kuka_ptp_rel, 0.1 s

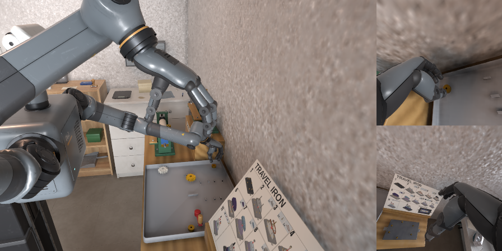R joints 38 122 11 120 111 -97 62, 413 -331 590, 0 0 -100, 91 -42 0, 96, tips 17 -13 122, 29 106 123, 6 107 125, -18 107 121. L joints 42 38 -47 73 25 -62 61, 716 259 64, 0 0 -100, -95 -32 0, 25, tips 16 -26 123, 25 -68 125, 6 -68 125, -13 -40 67. Torso joints 755. Base. Camera 340 -730 775, 20 88 -44, 97 -22 1

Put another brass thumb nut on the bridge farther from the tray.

L: PTP_REL {A1 0.05, A2 -0.17, A3 -0.07, A4 -0.27, A5 -0.07, A6 0.13, A7 0.01}
L: GRIP(25.8)
